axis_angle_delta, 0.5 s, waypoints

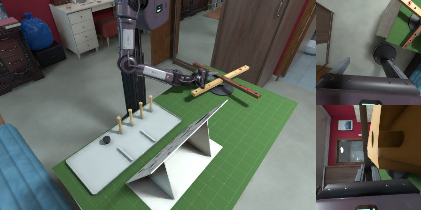R 507 26 73, 64 77 -5, 2 -9 -100, 17. L 338 405 360, 0 0 -100, 0 -100 0, 110. Base. Camera 711 -1062 761, -37 65 -67, 87 49 0

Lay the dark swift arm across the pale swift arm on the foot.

right position: -0.2 0.1 -0.3; rotation: 0.90 0.41 0.13 1.0; gripper: 0.0
left position: 0.0 0.0 0.0; rotation: 0.73 -0.67 0.14 0.1
base: 0.0 0.0 0.0
